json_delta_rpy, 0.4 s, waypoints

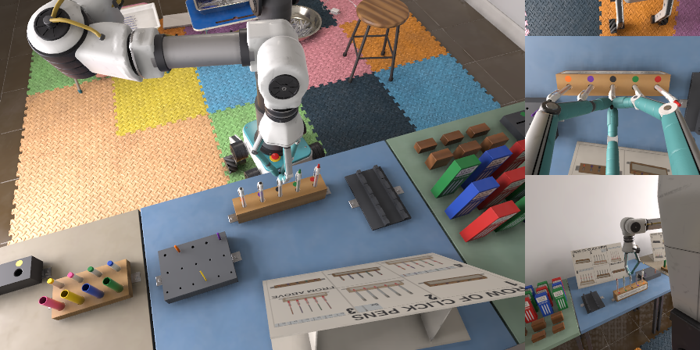R 463 -218 919, 0 -1 -100, 62 79 -1, 2, tips 0 -8 199, 6 3 200, -6 4 199. Camera 827 -406 1556, -50 20 -84, 43 90 -4

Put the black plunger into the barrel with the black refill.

{"arm": {"position": {"x": -0.7, "y": 0.2, "z": -9.5}, "rotation": {"roll": -0.1, "pitch": -0.6, "yaw": 0.0}, "grip": 0.03, "thumb": {"thumb_x": 0.0, "thumb_y": -2.1, "thumb_z": 0.1}, "index": {"index_x": 1.2, "index_y": 1.3, "index_z": 0.1}, "middle": {"middle_x": -1.4, "middle_y": 1.0, "middle_z": 0.2}}}
